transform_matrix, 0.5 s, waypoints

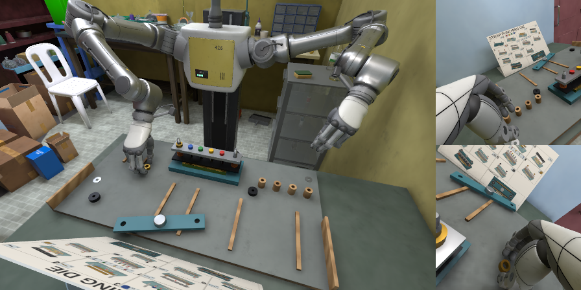R 671 -57 28, 0 0 -100, 100 0 0, 29, tips 15 28 134, 25 73 135, 7 74 135, -11 43 71. L 549 459 152, 0 -34 -94, -99 16 -6, 24, tips 15 -31 134, 25 -71 135, 7 -71 135, -11 -43 71. Base. Camera 1085 298 517, -75 -20 -63, -27 96 2
right matrix: -0.004 1.000 0.001 0.671 1.000 0.004 0.000 -0.057 0.000 0.001 -1.000 0.028; gripper: 0.029; thumb: 0.015 0.028 0.134; index: 0.025 0.073 0.135; middle: 0.007 0.074 0.135; ring: -0.011 0.043 0.071
left matrix: -0.172 -0.985 -0.001 0.549 -0.926 0.162 -0.341 0.459 0.337 -0.058 -0.940 0.152; gripper: 0.024; thumb: 0.015 -0.031 0.134; index: 0.025 -0.071 0.135; middle: 0.007 -0.071 0.135; ring: -0.011 -0.043 0.071
base: 0.000 0.000 0.000

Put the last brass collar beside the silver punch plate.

right matrix: -0.003 1.000 0.000 0.671 1.000 0.003 0.000 -0.057 0.000 0.000 -1.000 0.027; gripper: 0.015; thumb: 0.016 0.036 0.135; index: 0.025 0.066 0.135; middle: 0.007 0.064 0.135; ring: -0.011 0.044 0.071
left matrix: -0.172 -0.985 -0.001 0.549 -0.926 0.162 -0.342 0.458 0.337 -0.058 -0.940 0.152; middle: 0.007 -0.071 0.136
